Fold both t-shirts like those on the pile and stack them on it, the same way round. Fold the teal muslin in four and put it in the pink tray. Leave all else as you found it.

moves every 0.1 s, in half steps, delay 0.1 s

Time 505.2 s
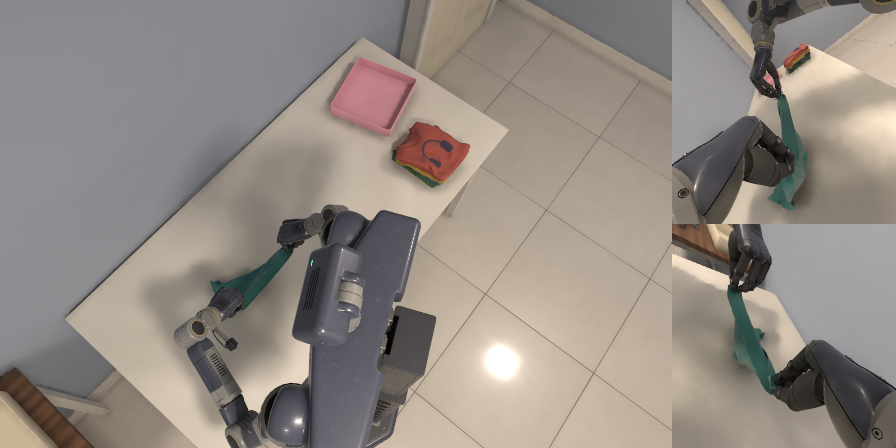C566 R471893408482598499402482493000t514536625i521550625m504549626r487547621l472549609e518873344 L435893359511598517449520417000t514464625i522452625m504451626r487453622l473451609e451872268

R502460499e500458500 L502458499e499458498
R502460499e500458500 L502460499e502460499
R502460499e500458500 L502460499e502460499
R502458499e500458500 L502460499e502460499
R502456499e500458500 L501456497e499458498
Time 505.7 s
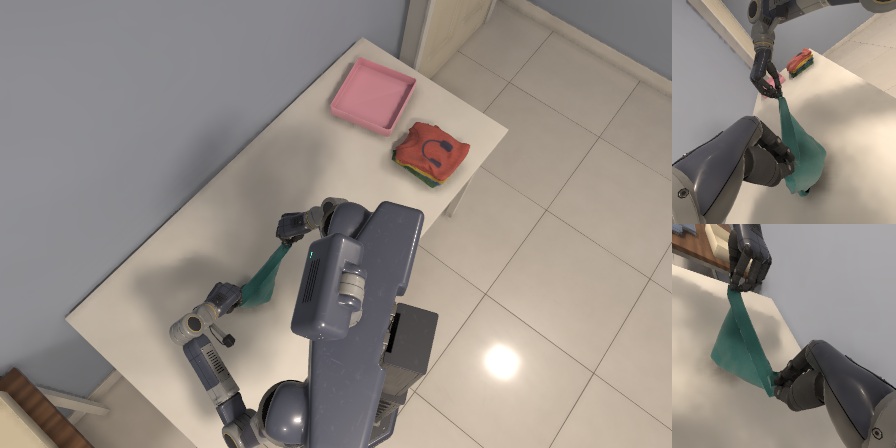C566 R471881408482598499402482493000t514536625i521550625m504549626r487547621l472549609e518862344 L435881359511598517449520416000t514464625i522452625m504451626r487453622l473451609e451860268

R502456499e500458500 L502456499e499458498
R502458499e500458500 L502458499e500458500
R502466499e501458497 L502466499e504460498
R502478499e502462495 L502476499e505468497
R504490498e501480497 Le504484498
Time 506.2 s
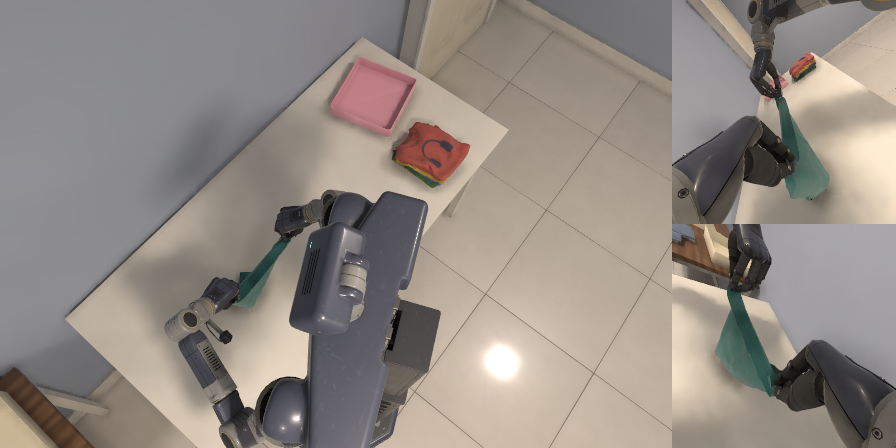C566 R471871408482598499402482493000t514536625i521550625m504549626r487547621l472549609e518850344 L435871359510598518449520417000t514464625i522452625m504451626r487453622l473451609e451849268

hold
hold
R500496500
L502496499
hold
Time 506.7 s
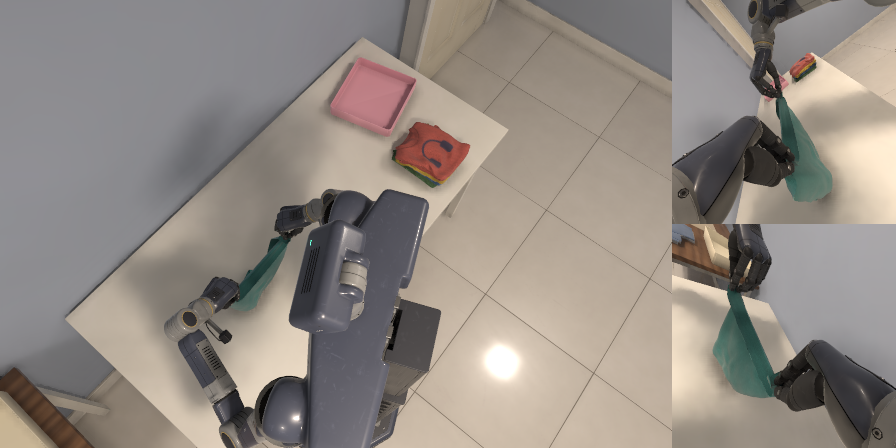C566 R471870408482598499402482493000t514536625i521550625m504549626r487547621l472549609e518848344 L435870359511598517449520416000t514464625i522452625m504451626r487453622l473451609e451847268

hold
hold
hold
hold
R494496496500506500500 L495496494502496499500
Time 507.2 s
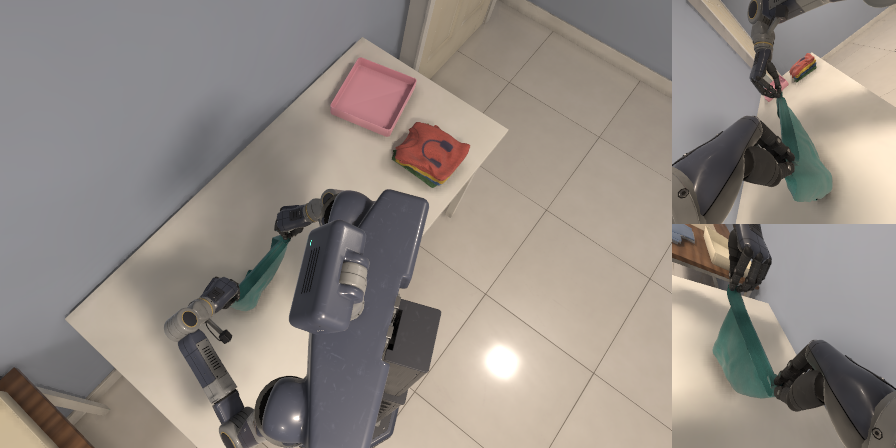C566 R471870408482598499402482493000t514536625i521550625m504549626r487547621l472549609e518848344 L435870359511598517449520417000t514464625i522452625m504451626r487453622l473451609e451847268

R481490493500510500500 L489490486504492498500
R471484490500514500500 L483486479505488497500
R464482486500518500500 L477482476508486498500
R461482483500518500500 L474482475508486498500
R460480486500520500500 L476482474507486497500
